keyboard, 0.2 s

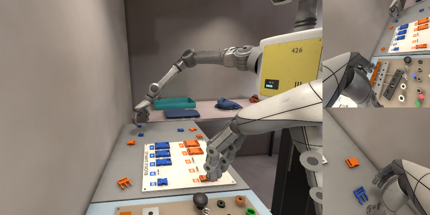R -140 344 1031, 1 100 0, -91 0 -42, 51, tips 13 17 134, 26 84 136, 7 85 136, -11 43 71. L 134 158 196, 0 100 0, 74 0 -67, 104, tips 9 10 133, 25 -112 135, 6 -113 135, -11 -113 131. Base. Camera 1224, -1 23 97, 100 4 0

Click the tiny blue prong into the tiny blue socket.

R> a14 f7 w56 e8 x1
